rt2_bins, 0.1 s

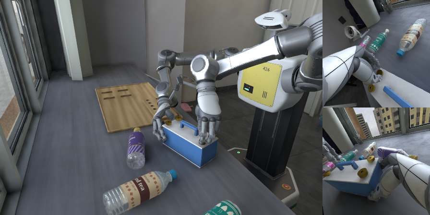R 673 61 40, -16 80 -58, 98 20 0, 85, tips 10 0 134, 26 105 137, 8 98 136, -11 46 60. L 664 232 122, 1 -2 -100, -36 -93 1, 25, tips 15 -30 134, 26 -72 136, 7 -71 135, -11 -44 71. Base. Camera 1076 702 521, -43 -79 -43, -88 48 0

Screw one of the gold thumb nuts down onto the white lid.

0 128 128 128 128 128 128 83 128 128 128 128 128 128 128 128 128 128 128 128 128 128 128 128 129 170 196 128 128 128 128 128 128 128 128 128 128 128 128 128 128 128
